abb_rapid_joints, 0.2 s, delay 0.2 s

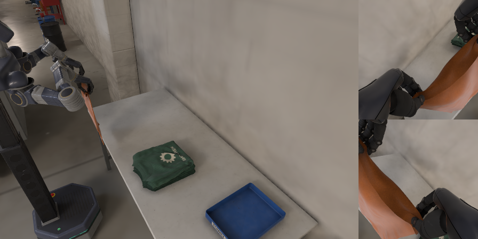R joints 46 96 -73 130 70 -86 69, 391 -95 486, 3 1 -100, 97 26 3, 3, tips 18 42 122, 20 60 126, 4 60 126, -13 52 122, -28 55 109. L joints 48 91 -65 129 71 -92 63, 391 110 503, 3 -1 -100, -97 26 -3, 0, tips 19 -47 121, 19 -62 126, 4 -56 125, -13 -52 121, -27 -54 109. Torso joints 800. Base. Camera 215 -1534 1231, 41 70 -59, 86 -51 -1
T_ROB_R: MoveAbsJ [46.0,96.4,-72.5,129.7,69.5,-85.6,69.4], vmax, fine, tool0;
T_ROB_R: g_MoveTo 3.0;
T_ROB_R: Set_thumb [17.6,42.1,122.1];
T_ROB_R: Set_index [19.8,60.4,125.7];
T_ROB_R: Set_middle [3.9,59.8,125.9];
T_ROB_R: Set_ring [-12.7,52.4,121.9];
T_ROB_R: Set_little [-27.8,54.5,108.9];
T_ROB_L: MoveAbsJ [47.5,91.3,-65.0,129.4,71.3,-92.1,63.3], vmax, fine, tool0;
T_ROB_L: g_MoveTo 0.0;
T_ROB_L: Set_thumb [18.8,-47.4,121.3];
T_ROB_L: Set_index [19.5,-62.5,126.4];
T_ROB_L: Set_middle [4.1,-56.3,124.6];
T_ROB_L: Set_ring [-12.7,-52.2,121.4];
T_ROB_L: Set_little [-27.2,-54.0,108.9];
Set_torso [799.8];
Set_base [0.0,0.0,0.0];

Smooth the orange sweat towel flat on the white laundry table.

T_ROB_R: g_MoveTo 0.0;
T_ROB_R: Set_thumb [19.7,69.0,107.9];
T_ROB_R: Set_index [20.1,39.9,117.6];
T_ROB_R: Set_middle [4.4,49.0,120.5];
T_ROB_R: Set_ring [-12.6,52.1,121.8];
T_ROB_L: Set_thumb [19.0,-70.4,108.1];
T_ROB_L: Set_index [19.7,-39.1,117.1];
T_ROB_L: Set_middle [4.4,-49.0,121.3];
T_ROB_L: Set_ring [-12.7,-52.1,121.4];
T_ROB_L: Set_little [-27.1,-54.0,108.9];
Set_base [0.2,0.0,0.0];
